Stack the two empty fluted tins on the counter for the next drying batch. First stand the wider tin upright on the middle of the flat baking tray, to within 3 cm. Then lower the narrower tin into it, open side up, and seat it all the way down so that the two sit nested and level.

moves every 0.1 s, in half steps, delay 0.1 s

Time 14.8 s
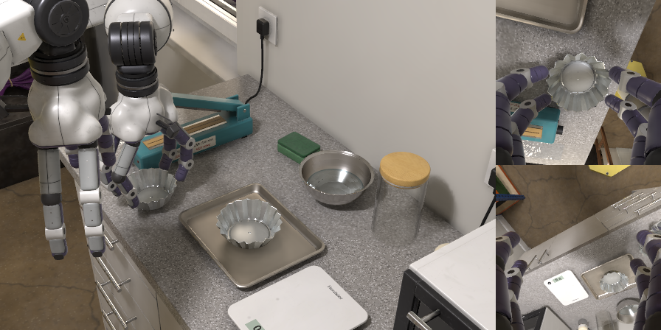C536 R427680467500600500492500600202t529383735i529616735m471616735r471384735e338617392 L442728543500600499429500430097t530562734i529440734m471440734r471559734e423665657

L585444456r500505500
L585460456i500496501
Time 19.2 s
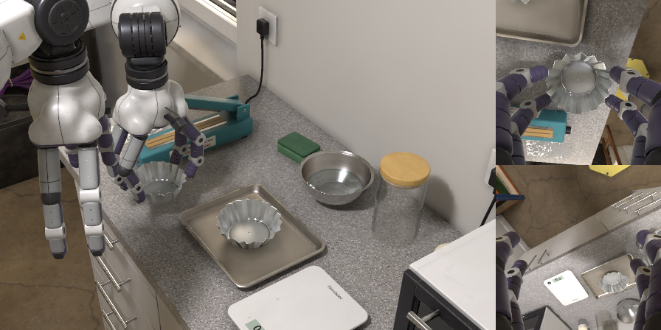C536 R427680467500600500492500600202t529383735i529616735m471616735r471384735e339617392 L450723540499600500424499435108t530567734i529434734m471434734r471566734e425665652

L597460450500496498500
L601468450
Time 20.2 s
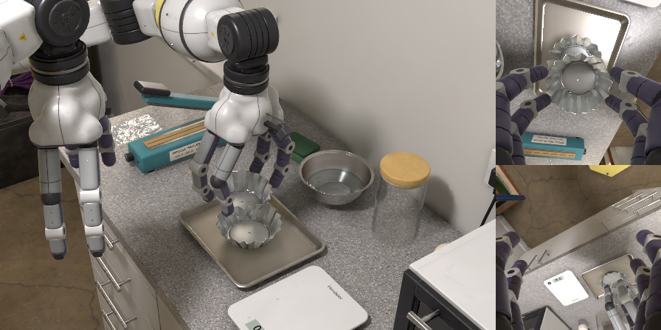C536 R427680467500600500492500600202t529383735i529616735m471616735r471384735e339617392 L495716517497600500428497430108t530567734i529434734m471434734r471566734e429661608

L511510496
L504504499
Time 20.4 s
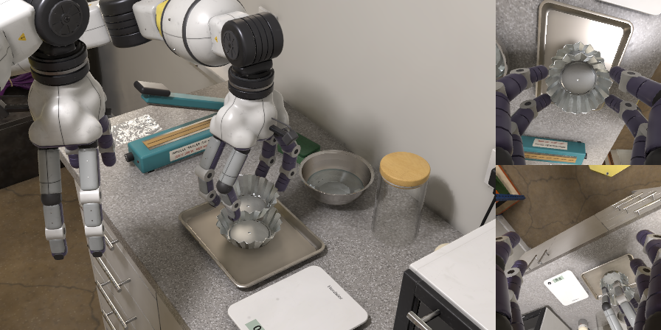C536 R427680467500600500492500600202t529383735i529616735m471616735r471384735e338617392 L496717516498600500428499430108t530567734i529434734m471434734r471566734e429662608

L502500500501500496500
hold
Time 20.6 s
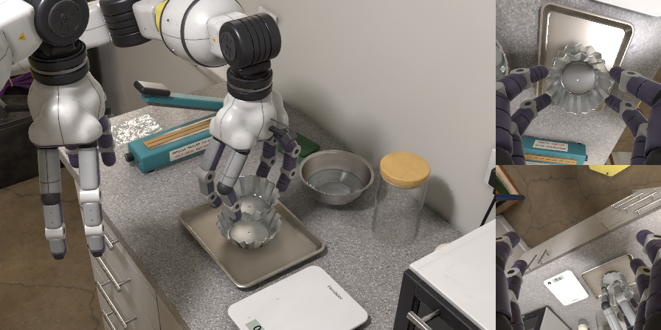C536 R427680467500600500492500600202t529383735i529616735m471616735r471384735e338617392 L496717516500600500428500430108t530567734i529434734m471434734r471566734e429662608

L500502500
L500510500
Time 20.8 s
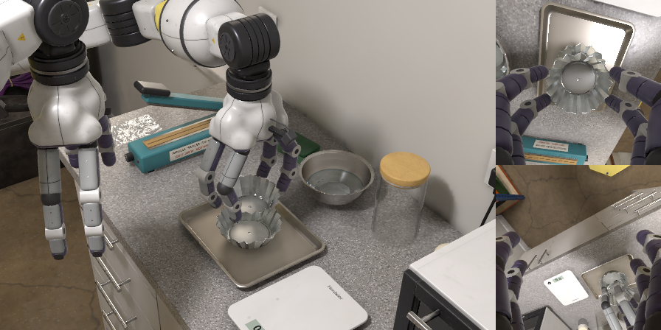C536 R427680467500600500492500600202t529383735i529616735m471616735r471384735e338617392 L496717516500600500428500430108t530567734i529434734m471434734r471566734e429662608

L500518500498498500500
L500532500
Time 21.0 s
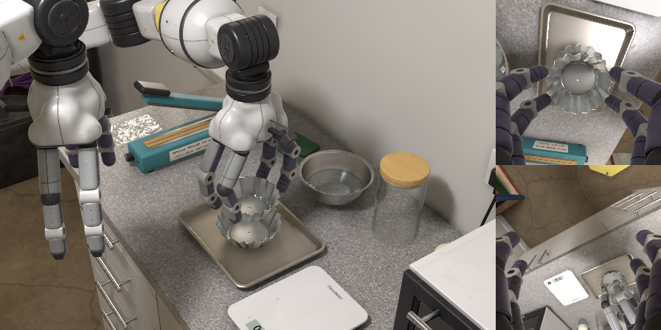C536 R427680467500600500492500600202t529383735i529616735m471616735r471384735e338617392 L496719516500600500429500430108t530567734i529434734m471434734r471566734e429663609

L500542500500498500500
L500546500500498500500e505516509
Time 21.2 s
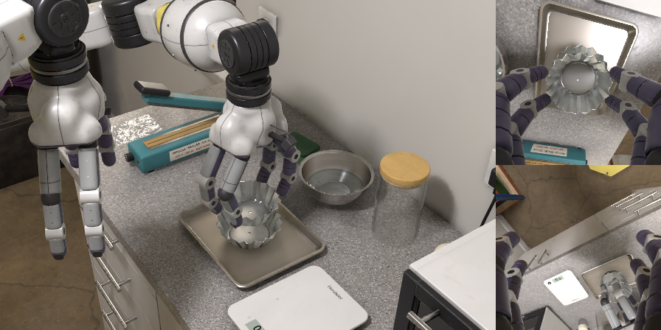C536 R427680467500600500492500600202t529383735i529616735m471616735r471384735e338617392 L496723516500600500429500429108t530567734i529434734m471434734r471566734e430665610

L500538500500498500500
L500530500
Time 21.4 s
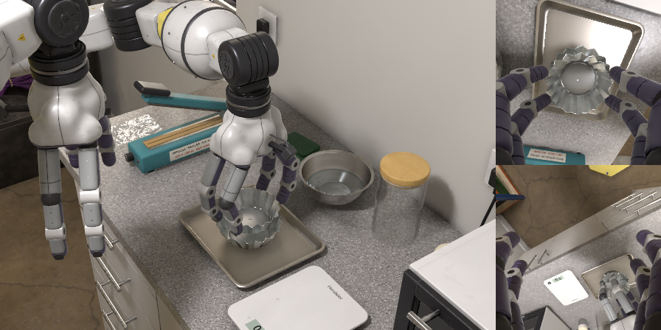C536 R427680467500600500492500600202t529383735i529616735m471616735r471384735e338617392 L496728516500600500430500429108t530567734i529434734m471434734r471566734e430666611

L500524500
L500516500
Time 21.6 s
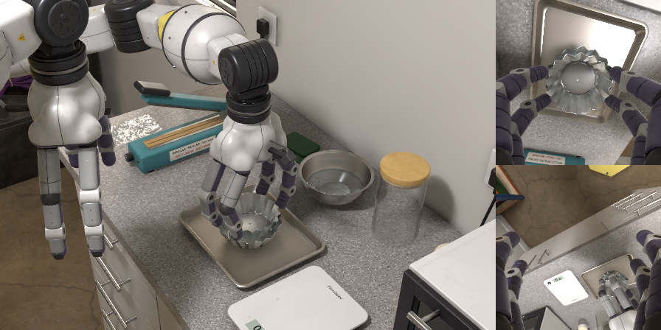C536 R427680467500600500492500600202t529383735i529616735m471616735r471384735e338617392 L496730516500600500430500429108t530567734i529434734m471434734r471566734e430667611

L500510500t500495500i500507500m500507500r500493500
L500502500t500498500i500502500m500502500r500498500
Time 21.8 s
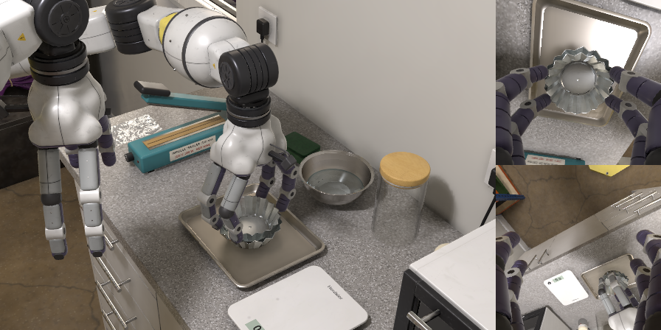C536 R427680467500600500492500600202t529383735i529616735m471616735r471384735e338617392 L496731516500600500430500429108t530567734i529434735m471434734r471566734e430668612

Lt500501500i500499500m500499500r500501500
Lt500503500i500497500m500497500r500503500
L500500500t500505500i500495500m500495500r500505500
